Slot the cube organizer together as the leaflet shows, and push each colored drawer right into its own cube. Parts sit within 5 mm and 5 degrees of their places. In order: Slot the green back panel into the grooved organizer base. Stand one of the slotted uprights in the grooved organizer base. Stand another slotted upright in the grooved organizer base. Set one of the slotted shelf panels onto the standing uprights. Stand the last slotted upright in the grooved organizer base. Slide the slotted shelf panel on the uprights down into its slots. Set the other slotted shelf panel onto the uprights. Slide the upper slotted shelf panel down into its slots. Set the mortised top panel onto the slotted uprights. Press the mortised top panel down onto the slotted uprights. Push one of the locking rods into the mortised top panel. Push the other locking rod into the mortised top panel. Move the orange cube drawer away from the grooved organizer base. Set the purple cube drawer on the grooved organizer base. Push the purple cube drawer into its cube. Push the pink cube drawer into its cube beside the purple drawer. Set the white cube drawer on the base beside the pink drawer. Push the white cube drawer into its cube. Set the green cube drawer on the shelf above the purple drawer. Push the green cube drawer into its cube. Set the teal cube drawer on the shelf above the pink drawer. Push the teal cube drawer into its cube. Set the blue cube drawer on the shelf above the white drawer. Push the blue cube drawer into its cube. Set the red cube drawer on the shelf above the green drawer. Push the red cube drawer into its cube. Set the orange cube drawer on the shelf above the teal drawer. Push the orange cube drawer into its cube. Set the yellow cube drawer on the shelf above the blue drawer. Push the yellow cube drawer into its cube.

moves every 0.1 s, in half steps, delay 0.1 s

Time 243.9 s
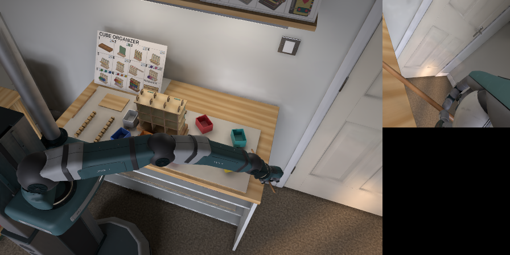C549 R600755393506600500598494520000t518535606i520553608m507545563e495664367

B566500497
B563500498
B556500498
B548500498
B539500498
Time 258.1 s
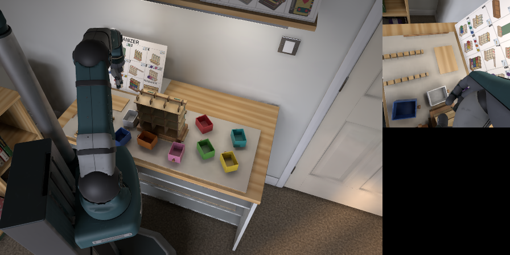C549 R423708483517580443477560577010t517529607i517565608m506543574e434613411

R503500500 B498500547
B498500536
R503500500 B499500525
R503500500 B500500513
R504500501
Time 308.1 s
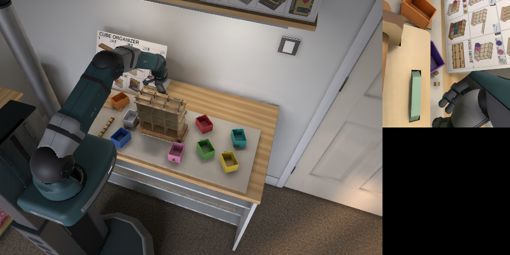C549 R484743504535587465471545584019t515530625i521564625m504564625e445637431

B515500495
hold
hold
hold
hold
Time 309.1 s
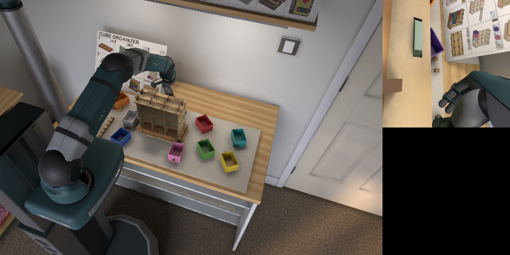C549 R488743503535587465472545585019t515530625i521564625m504564625e449637430

R450512522481440495500
R439516526478426496500m501500500
R442516526480426497500
R443516524480428500500
R443516524480428500500
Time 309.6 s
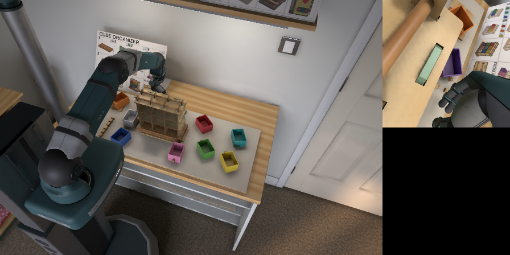C549 R475746510555581479432558545019t515530625i521564625m504564625e442647436

R443516524480428502500
R444514523482428504500
R447514522481428505500
R450512522482432507500
R467510513489458504500
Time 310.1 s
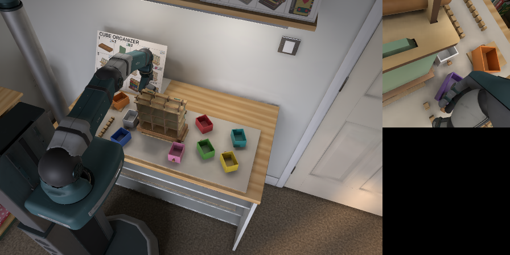C549 R461750517558581503420558484019t515530625i521564625m505564625e434663441

hold
hold
hold
R502524501
R502548501
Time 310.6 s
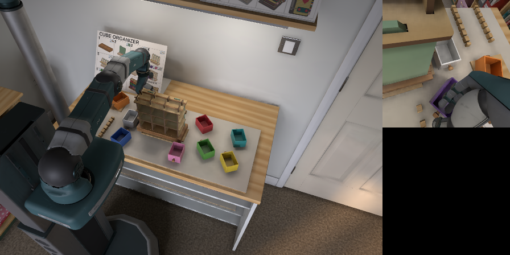C549 R460752518557582506421557478019t515530625i521564625m505564625e433667442

R500552500
R500540500
R500522500503498500500
hold
R500498500500500500500
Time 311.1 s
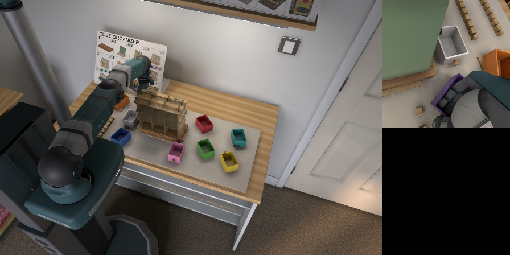C549 R460761518557582507421557478019t515530625i521564625m505564625e433674442

hold
hold
R500500500t500506500i500495500m500496500
hold
Rt500506500i500495500m500495500
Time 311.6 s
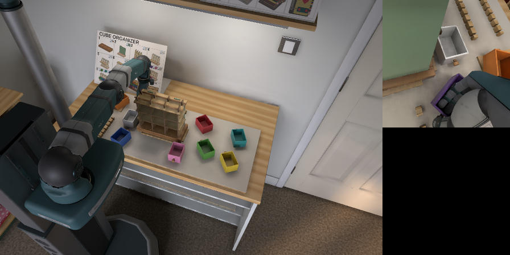C549 R460761518557582506421557478012t515534625i521560625m505561625e433675442

Rt500506500i500495500m500495500
Rt500505500i500495500m500495500
Rt500502500i500498500m500495500
Rt501505498i499497499m500499499
Rt501512495i499494497m500498498
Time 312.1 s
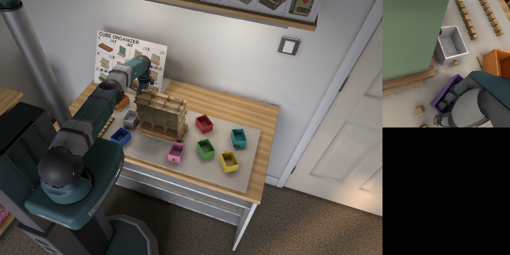C549 R460761518557582506421557478006t515536625i521557626m504557626e433675442

Rt502518493i499491496m500496497
hold
hold
hold
R500484500
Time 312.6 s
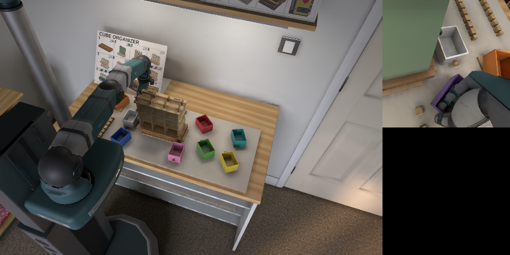C549 R460761518557582506421557478003t515538624i521555625m504557625e433675442

R500464500
R499448502
R498438499t501512496i500491497m500496498
R498424499
R500416500
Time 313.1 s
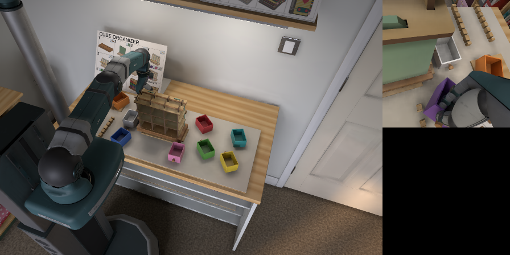C549 R460747518557582506421557478000t515542623i522555625m504557624e433661442

R500444500
hold
R500498500
hold
R498492496501502498500
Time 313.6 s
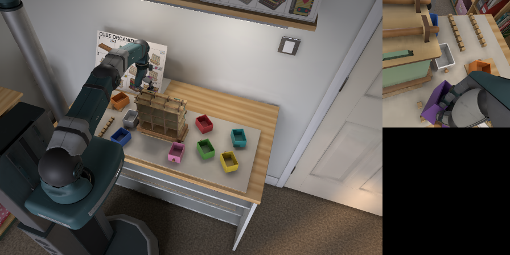C549 R460740518557582506421557478000t515542623i522555625m504557624e433657441

R495458486507518498500
R492418478514534495500
R491396470518542496500
R489394469518544496500
R491396470517544498500m500495498
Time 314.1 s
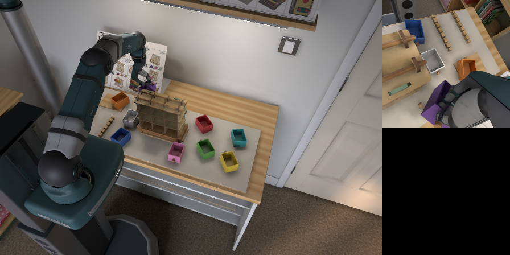C549 R458720512561579499421561508000t515542623i522555625m504557624e431631433

R489396471517544501500
R491394470519544502500
R491394470519544502500
R491396470518544503500
R492402468516542505500
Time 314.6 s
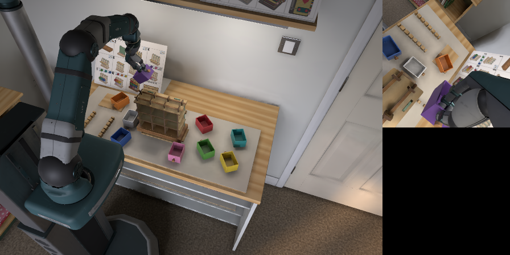C549 R455693504557581489432555548000t515542623i522555625m504556625e428608416

R489424459516536505500
R485450445514528505500
R480488428508518503500
R475516418503510502500
R472536410502506501500
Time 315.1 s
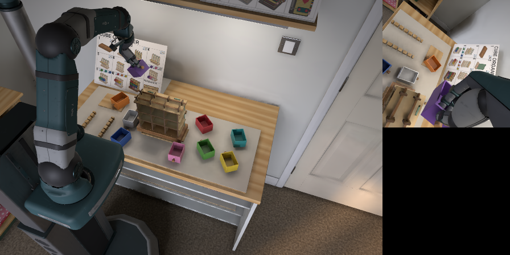C549 R450683488551585485443546568000t515542623i522555625m504556625e424594398

R471542407
R470544405499502502500
R468546407499502502500
R472550415502504501500
R479558426
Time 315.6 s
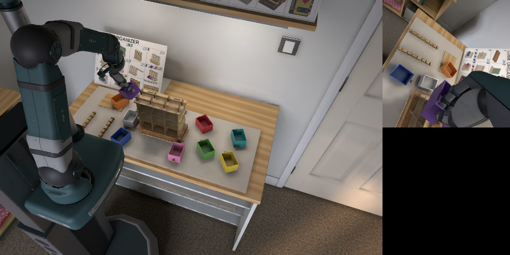C549 R443694466550585485444545570000t515542623i522555625m504556625e420589385

R489574446500504500500
R497588465502506501500
R503600480502506501500
R508604486502506501500t500510496i498491496
R510606487502506501500
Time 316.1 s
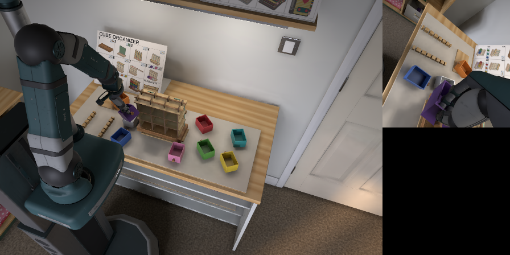C549 R442719454549586484448543573000t515542623i522555625m504556625e422591391

R509598492503506500500
R505564494
hold
hold
hold
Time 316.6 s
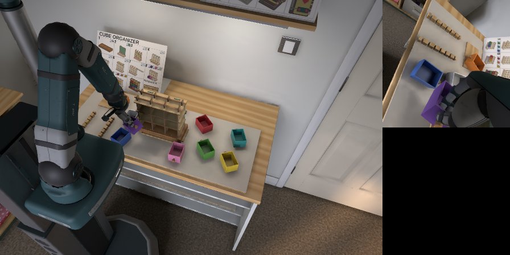C549 R443733453548586484449543575000t514541623i520554625m504556624e425597402

hold
hold
R500500500
R499500502
hold
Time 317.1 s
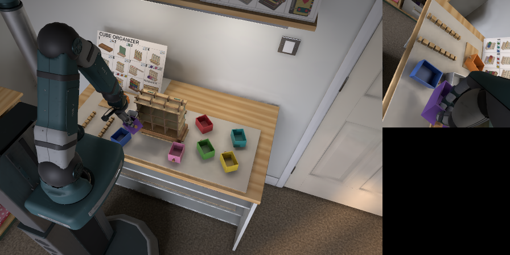C549 R443733453548586484449543575000t514541623i520554625m504556624e425597402

hold
hold
B500500501
B496500509
B490500524
B483499541
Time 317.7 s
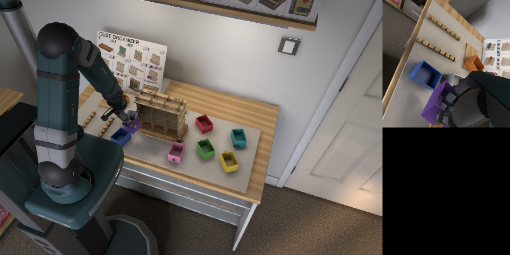C549 R440733455548586485447542574000t514541623i520554625m504556624e423597403

Rm501495497 B477499556
R497500500 B473498565
B472498570
B471498570
B473498564
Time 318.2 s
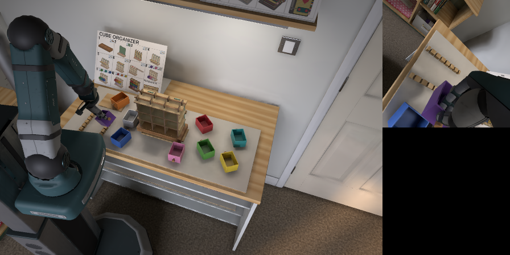C549 R404733465551586497432543559000t514541623i520554625m505555624e400597410

B477499554
B483499541
B490499525
R503500500 B495500506
B494500487
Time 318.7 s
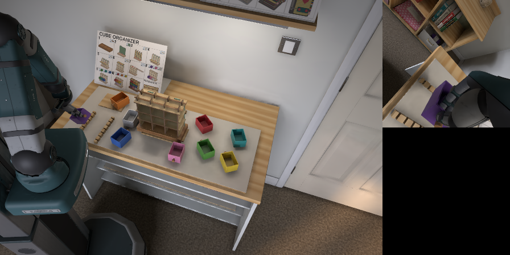C549 R383733466551586503425543550000t514541623i520554625m505555624e386597412

B488500469
R498498499 B482500454
R498498499 B476501441
B473501432
B472502429
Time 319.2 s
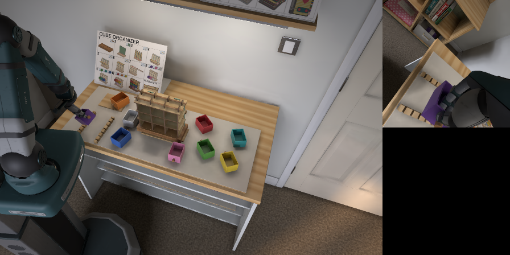C549 R390733464551586494434543562000t514541623i520554625m505555624e384597410

R500500500 B472502431
B474501438
B479501449
R500500500 B485501463
B492500480
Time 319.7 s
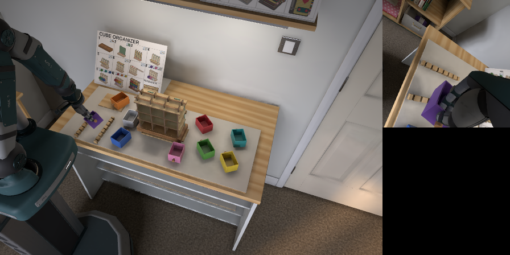C549 R398733460549586485448543574000t514541623i520554625m505555624e381597409

R500500500 B502500495
B516500501
R501500498t500510497 B532500502
B546500501
B555500501
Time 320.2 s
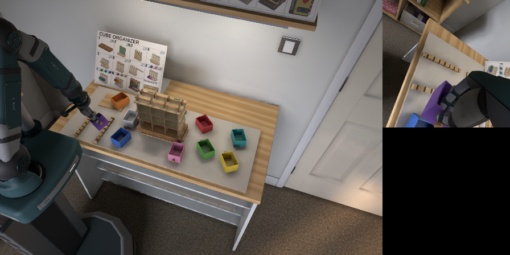C549 R409733456548586483450543575000t514541624i520554625m505555624e391597404

B558500501
B557500501
B549500501
B539500501
B523500500
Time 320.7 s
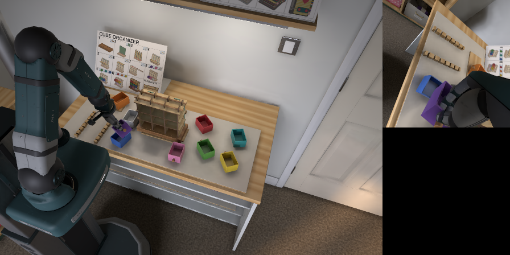C549 R435733447548586484449542575000t514541624i520554625m505555624e417597396

R496498502
hold
hold
hold
hold
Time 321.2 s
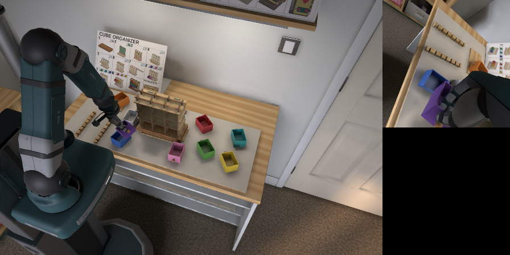C549 R437733446548586484449543575000t514541624i520554625m505555624e419597395

hold
hold
hold
hold
R508506503511524506500
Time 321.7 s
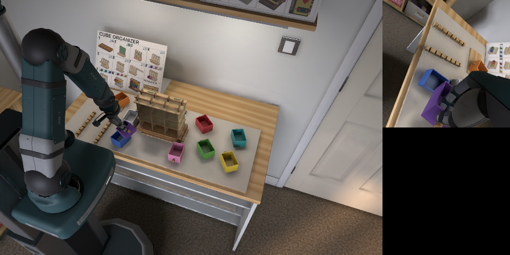C549 R437733446548586484449543575000t514541624i520554625m505555624e419597395

R515512509521548512500
R521516512529558515500
R523520510531558516500
R521524509529556518500
R522530507531554519500
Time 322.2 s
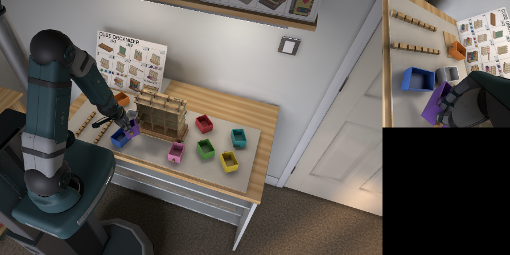C549 R441738449528595486488518598000t514541624i520554625m505555624e423600398

R522540507532554520500
R524546506533552523500
R522550504533552523500
R520548503533546523500
R513532503522528514500
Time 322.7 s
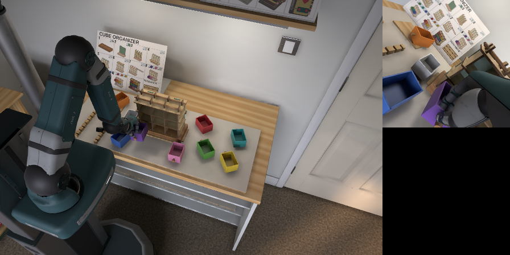C549 R445750452506600507534491594000t514541624i520554625m505555624e432612410

R506512499509510505500
hold
hold
R502500501500500500500
R502500501
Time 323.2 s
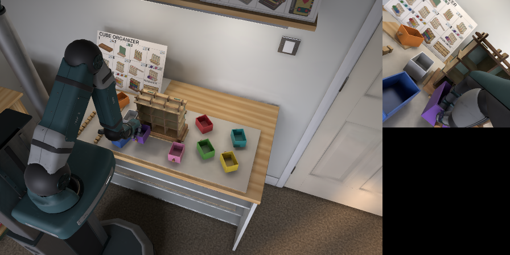C549 R446751452504599511539488592000t514541624i520554625m505555624e433614411

R501502506
R502506517501498498500t501510496m499496498
R504508528
R507504531503498500500
R508500526
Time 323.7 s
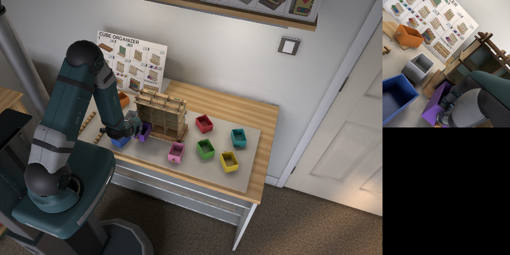C549 R447753457505599512538488592000t514541623i520554624m504555624e433616413

R509500525
R509500525500500500500i500492497m501497499
R510500526
R508498519
R504500508
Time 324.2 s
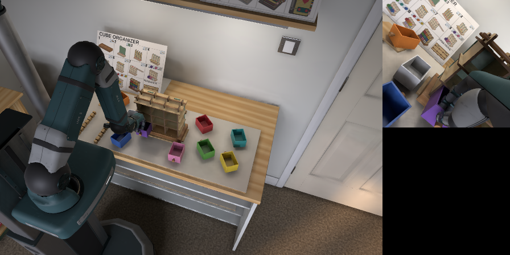C549 R449753463505599512538487592000t514541623i520554625m504556624e433617414

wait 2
R500498500
Rt501505498i500496498m500498499
Rt500501500i500499500m500499500
Rt500498500i500502500m500502500
Rt500496500i500504500m500504500
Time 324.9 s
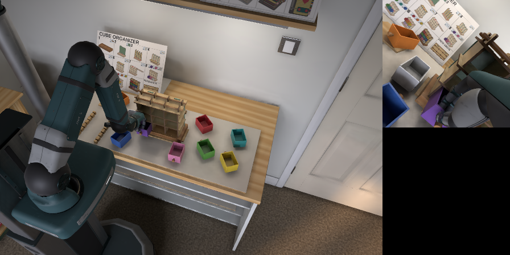C549 R450753464505599512538487592000t514540624i521555625m504556624e433617414

Rm500504500
Rm500502500
Rt500497500i500502500
Rt501497501m500500501
R498490496t501497501i500502501m500501501
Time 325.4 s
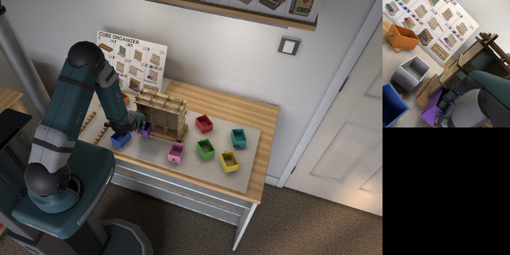C549 R450753464505599512538487592009t514536623i521559625m504560624e433617414

R495470486
R487466467494498501500
R477478442486496502500t500499500
R473506434485496503500
R477536444489498501500
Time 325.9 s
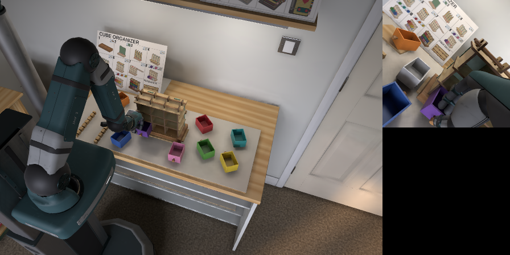C549 R446747455504600506536493593012t515533624i521561626m504561625e431610408

R485564463494498501500
R493586482500500500500
R498576496503500500500
R500540500
hold
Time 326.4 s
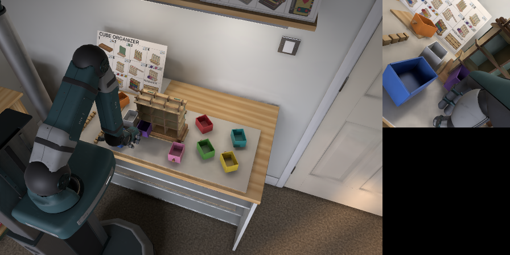C549 R443763448503600504535495593013t515533624i521561626m504561625e435623418

hold
hold
R506496515508500496500
R511494529515500494500
R513492535516500495500
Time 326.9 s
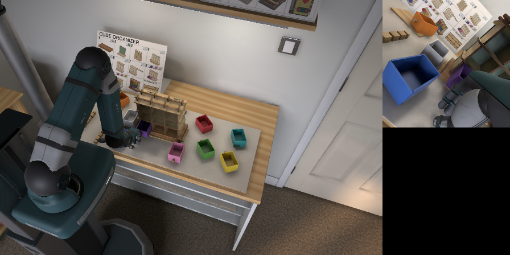C549 R444764450505600508535491593013t515533624i521561626m504561625e435626419

R513490538514500495500
R514492541511500496500
R512494540511500496500
R511496531508500496500
R507496523505500496500
